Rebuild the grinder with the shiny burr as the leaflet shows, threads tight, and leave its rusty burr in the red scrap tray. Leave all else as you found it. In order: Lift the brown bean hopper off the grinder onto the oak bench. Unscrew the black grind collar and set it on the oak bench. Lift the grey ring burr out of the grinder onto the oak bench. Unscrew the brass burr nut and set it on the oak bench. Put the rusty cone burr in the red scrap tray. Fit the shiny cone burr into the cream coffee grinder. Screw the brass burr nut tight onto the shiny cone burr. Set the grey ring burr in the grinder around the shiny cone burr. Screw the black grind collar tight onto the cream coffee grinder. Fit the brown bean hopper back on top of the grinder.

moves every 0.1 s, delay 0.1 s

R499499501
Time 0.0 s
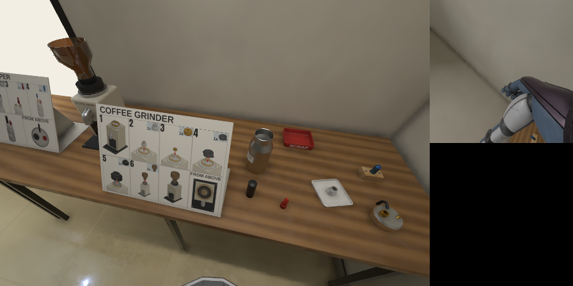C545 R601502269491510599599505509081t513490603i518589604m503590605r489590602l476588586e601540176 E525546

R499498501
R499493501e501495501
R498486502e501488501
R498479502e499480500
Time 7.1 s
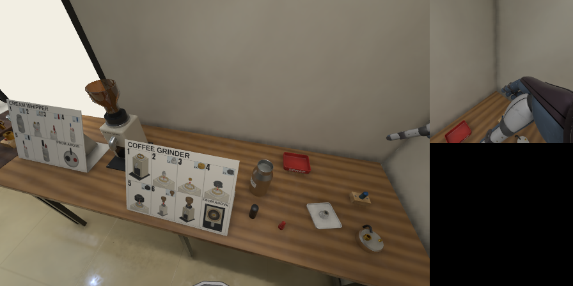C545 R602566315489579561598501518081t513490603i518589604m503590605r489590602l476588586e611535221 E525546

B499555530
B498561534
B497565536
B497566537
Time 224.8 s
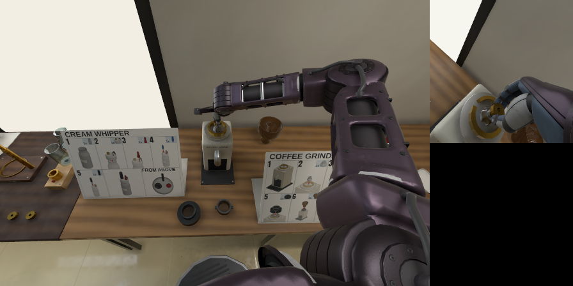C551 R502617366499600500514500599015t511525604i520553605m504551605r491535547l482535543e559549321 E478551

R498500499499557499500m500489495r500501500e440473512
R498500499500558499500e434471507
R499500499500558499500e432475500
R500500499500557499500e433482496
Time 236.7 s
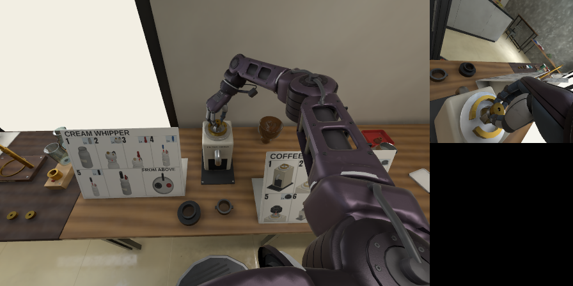C551 R502618366501600500410501457015t513524604i520552606m505552605r491534552l483533547e556560322 E478551

R500499499501556501500e545481485
R500499500500552501500r500500498l500500498
R499499500500544501500
R499499500500539501500
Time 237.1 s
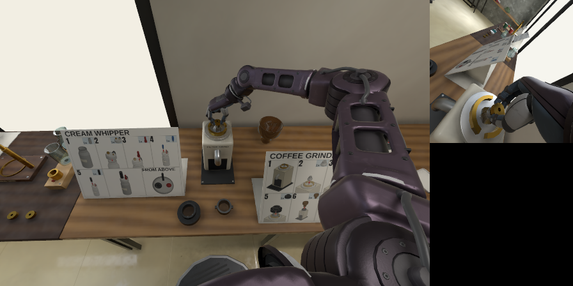C551 R502618366501600500402501520015t513525604i520552606m505553605r491534550l482533545e567554318 E478551

R500499499501536501500m499488495r500501498l500501499
R499499498500534501500e502488498
R499499499500533500500e505506498
R500499499500536500500
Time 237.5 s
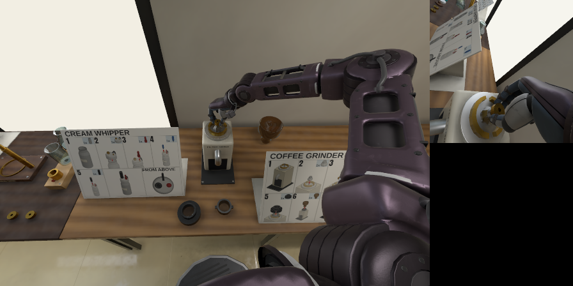C551 R502618366501600500427501569015t513525604i520552605m505553605r492535548l482534544e570547316 E478551

R500499500501545500500
R500499500501552500500
R500499500501557500500
R500499500500557501500e463498514
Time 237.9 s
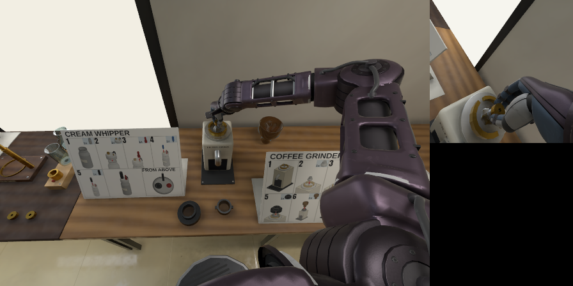C551 R502618366501600500481500598015t513525604i520552605m505553605r492535548l482534544e564552319 E478551

R500500499500557500500e450483515
R500499499500557500500e442474512
R500500499500557499500e436472508
R500500498500557499500e434474502
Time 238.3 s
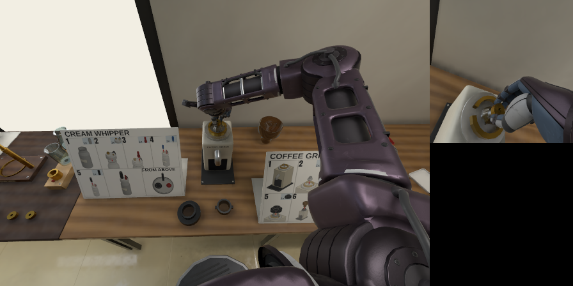C551 R502618366500600499547501588015t513525604i520551605m505553605r492535548l482534544e549546323 E478551

R501500498500556499500e434479497
R500499498501550500500e443488494
R500499498501530500500
R500499498500512500500
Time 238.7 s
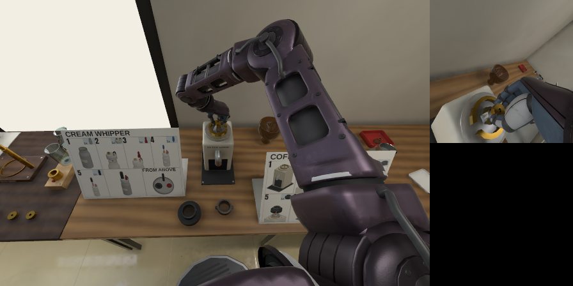C551 R502619366500600500595500532015t513525604i520551605m505553605r492535548l482534544e525538323 E478551

R500499498
hold
Rt502522491i499489496m500489495r500501499l500501499
R499499498500498500500t500510497i499495498m500495498
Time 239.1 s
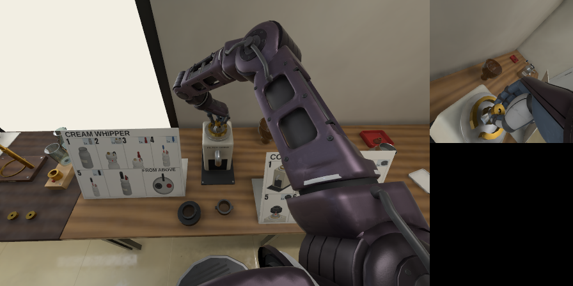C551 R502619366500600500598500521015t513525604i520551605m505553605r492535548l482534544e521539323 E478551

Rt500499500i500501500m500501500r500499500l500500501
R499499498500493500500t500497500i499503500m500503500r500499501l500499501e501494499
R499499498500485500500t500496500i499504500m500504500
R500499498500470500500t500492500i500509500m500508500r500500502l500500501
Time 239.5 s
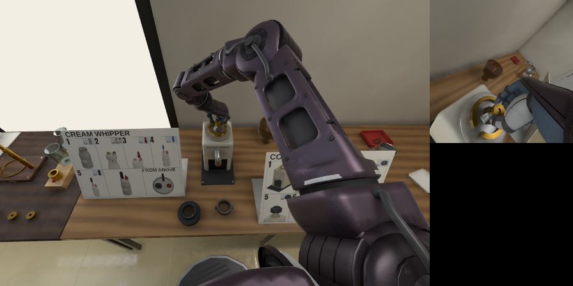C551 R502619366500600500596500528020t513522604i520554605m505555605r492534548l481534544e522537322 E478551

R500500499500454500500t500494500i500509500r500499503l500500503e530485499
R500500498500443500500t500497500i500505500m501504500r500499503l501499503e550496501
R499500498500439501500i500501500r500500505l500500502e567511501
R499498499500440501500r500500504l501499503e574523498
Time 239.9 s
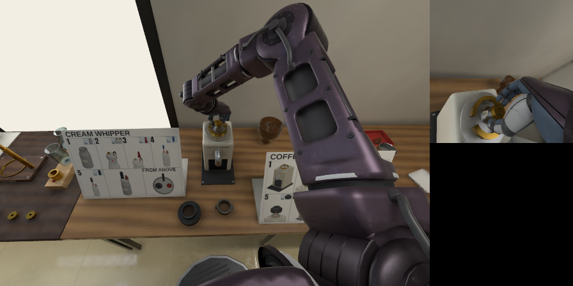C551 R502619366501600500560500580033t513516604i519562605m505562606r492533551l482534547e540534323 E478551

R499498499500440501500e573531493
R499498499501440500500r500500502l501499502e565532487
R500499499501440500500l500500501e553528485
R501499499501447500500l500500501
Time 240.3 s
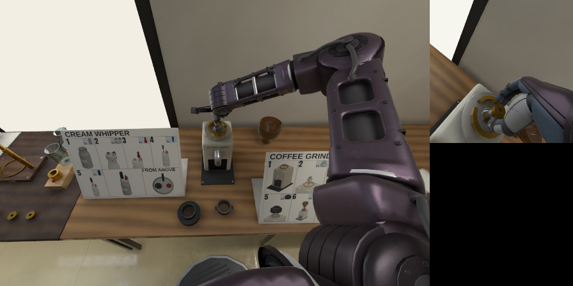C551 R501618366501600500482501598033t513516604i520562605m506562606r492533555l482533549e564545319 E478551

R501499500500456501500
R500500500500463501500
R499499501500466500500
R500499501501466500500e505514499
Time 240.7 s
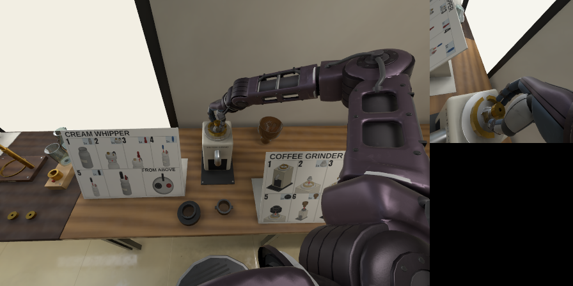C551 R502619366501600499429501571033t513516604i520562605m506562606r492534556l482533550e568546317 E478551

R499499500501466500500e506529499
R501500499500466500500
R500500499500461500500
R499499498500452500500
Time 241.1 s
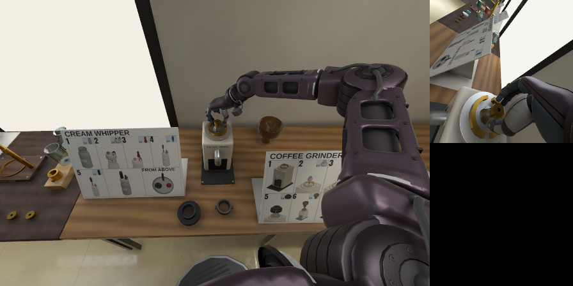C551 R502618367501600500405501532033t513516604i520562605m506562606r492534556l482533550e568555317 E478551

R498500498500445500500
R498500498500441500500
R499500498500451500500e447505516
R499499498500472500500
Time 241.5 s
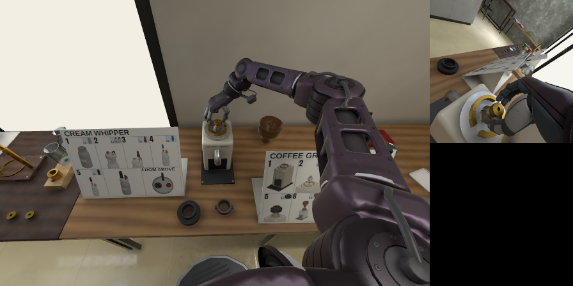C551 R502618366501600500405501468033t513516604i520562605m506562606r492534556l482533550e556561321 E478551

hold
hold
hold
hold
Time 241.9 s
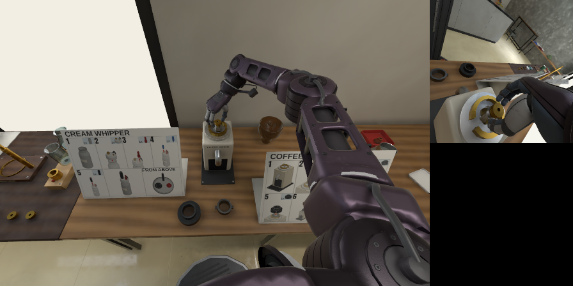C551 R502618366500600500416500446033t513516604i520562605m506562606r492534556l482533550e548561324 E478551

hold
Rt500505500i500495500m500494500
hold
Ri500494500m500494500
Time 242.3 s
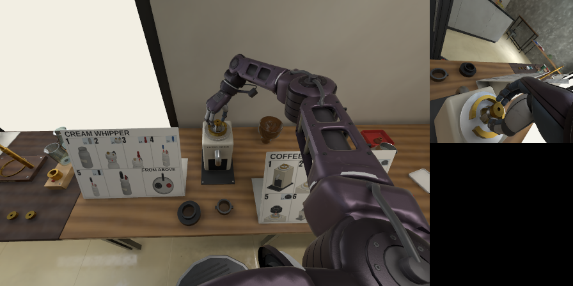C551 R502618366500600500416500446028t513519604i520559606m506559606r492534556l482533550e548561323 E478551

Rt500504500i500494500m500494500
Ri500494500m500494500
Rt500504500i500499499m500496499
Rt499500500i500498499m500498499
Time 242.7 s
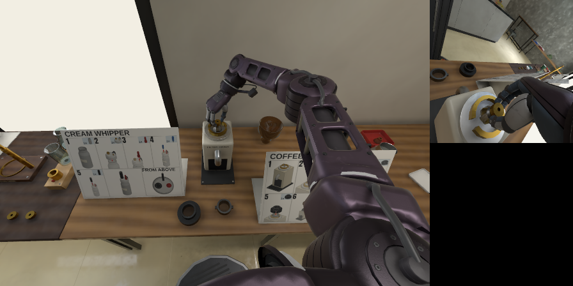C551 R502618366500600500416500446019t513522604i520554606m506554606r492534556l482533550e548561324 E478551

Rt500509497i499494498m499495497r500500499l500500499
Rt502518494i499489497m499490496r500500497l500500498
Rt503524491i498486496m499487494l501500498
R500499499500509500500l501500498
R500499499500529500500i498486495r500500498l501501498
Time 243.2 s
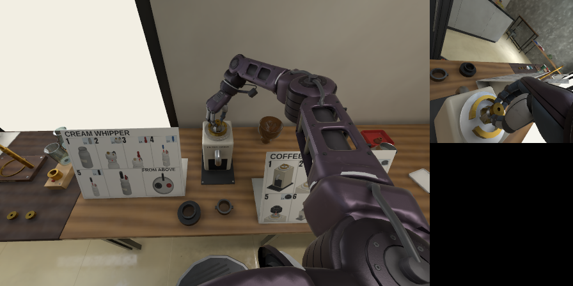C551 R502618366500600500415500447015t513525604i520553605m505551605r492534553l482533548e550561323 E478551

R500499499501547500500m500489495r500500498l500500498e549488487
R501499498501555500500t503523491r500500498l500500498
R500499498500554501500
R500499498500547501500r500500498l500500498
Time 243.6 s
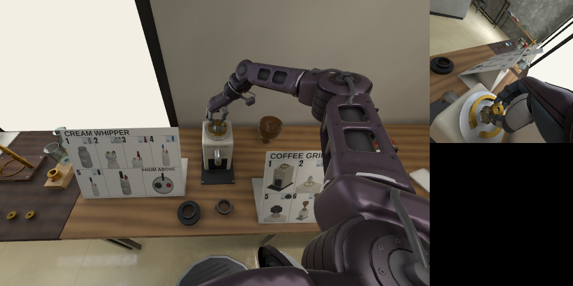C551 R502618366502600500400502506014t512525604i521553605m505551605r492533551l482533546e567555318 E478551

R499499498500540501500e509473495
R499499498500537500500e502472498
R499499497500535500500t505523491r500501498l500501499e501483498
R498499497500533500500e504502498
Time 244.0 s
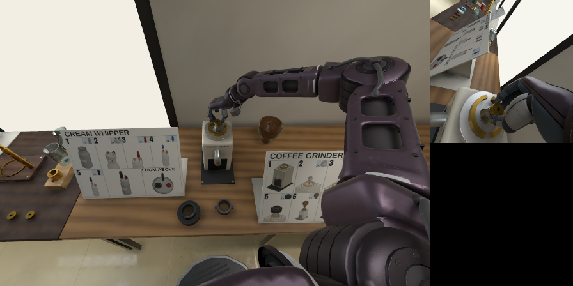C551 R502619366501600499418501558014t511525604i521552605m505551605r492533549l482533544e569548316 E478551

R499499497501534500500e505515498
R499499498501541500500
R498499498501550500500
R498499498501556500500t507523491i496486495r499501499l500501499e475503512
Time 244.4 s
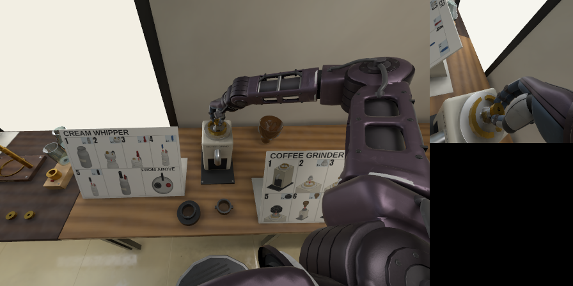C551 R502617366501600499457501590014t511525604i521552605m505551605r492534548l482534543e567550317 E478551

R498499498500557500500e463496515
R497500498500557500500e451484516
R497500499500557499500e442475514
R498500499500557499500e437473509
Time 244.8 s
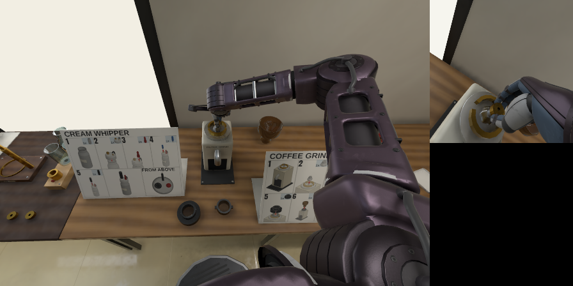C551 R502618366499600499524501597015t513525604i519553605m505551605r491535547l482535543e556549322 E478551

R498500499500558499500e434475504
R498500499500557499500e434481498
R498500500500555499500m499490496r500501500e434486494
R498499500500537499500
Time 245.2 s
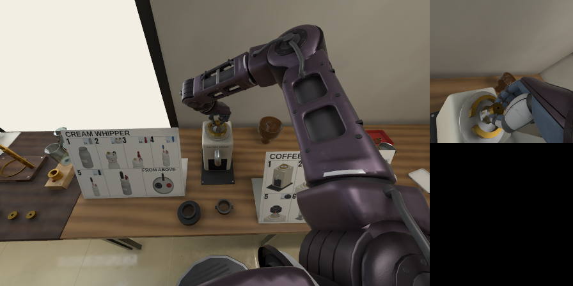C551 R502618366500600500590500545015t514524604i519553605m505550605r491535547l482535542e526538324 E478551

R498499501500517500500
hold
hold
R498499500500499499500t503520493i499488496m500493497
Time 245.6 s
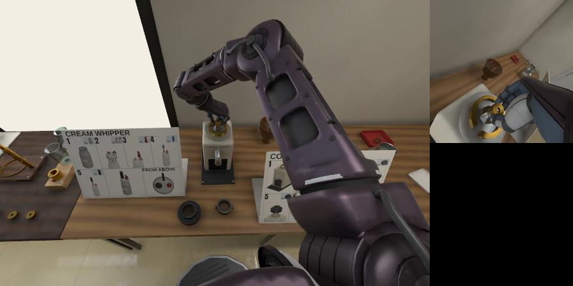C551 R502618366500600500598500522015t513524604i519553605m504550605r491536547l482535542e522538323 E478551

R498499500500497499500t501508498i500495499m500497499e497497499
R498499500500491500500t500499500i500501500m500501500e500493499
R498500500500482500500t500497500i499503500m500503500
R499500500499465500500t500495500i499505500m500505500
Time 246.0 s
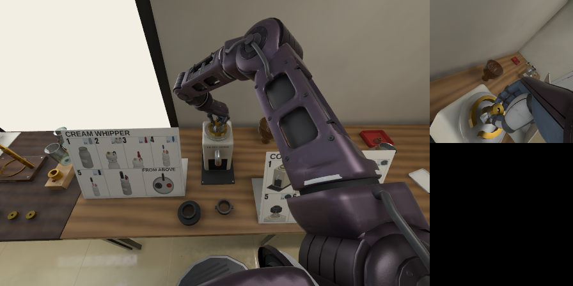C551 R502619366500600501596500530018t513523604i519554606m504552605r491536547l482535542e522536323 E478551

R499500499499450500500t500492500i500508500m501510500r500499503l500499501e536488500
R499499498499441500500t500494500i501506499m501510499l500498504e556499502
R498499497500439500500t500498500m501506500r500498504l500499503e569515501
R499498498500440501500i501500500m501501500r500499505l501499505e574526497
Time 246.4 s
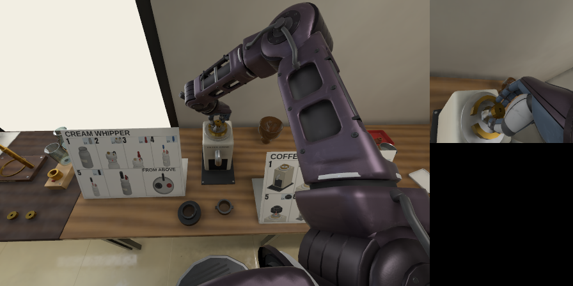C551 R502619366501600499555500583033t513516604i519562605m504562605r491535550l482533545e542535323 E478551

R499499499500440501500r500500503e572533491
R500498500501440501500r500501503l501500503e562531486
R501499500501441500500r500500502e548523485
R501499499501449500500l500500501
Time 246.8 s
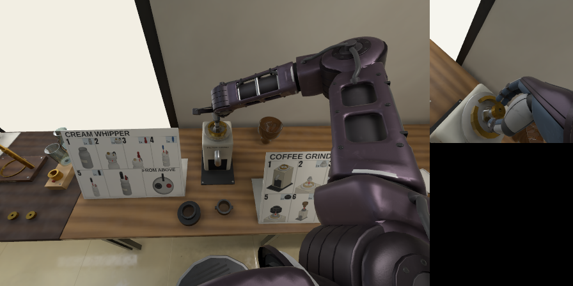C551 R501619366501600499476501597032t513517604i520561605m505562605r491535554l482533549e565546318 E478551

R500499500501458500500
R500501499500464500500
R499499500500466501500
R500499501500467501500
